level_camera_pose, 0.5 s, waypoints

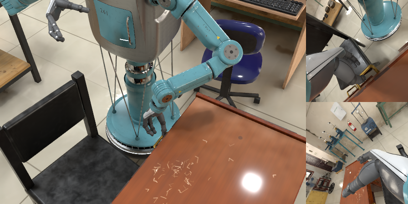R -266 571 887, 75 14 -64, -65 33 -68, 96, tips 15 -12 123, 21 106 124, 4 106 125. L -15 1065 843, 24 89 -38, 75 -42 -50, 37, tips 15 -20 124, 21 -72 125, 4 -73 125. Camera 1110, -2 72 69, 100 3 0
R434643472575514436435533432096t500500500i500500500m500500500 L496766461524589462575458450037t500500500i500500500m500500500

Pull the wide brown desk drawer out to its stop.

L498774462524589462575458449023t500493500i500510500m500508500
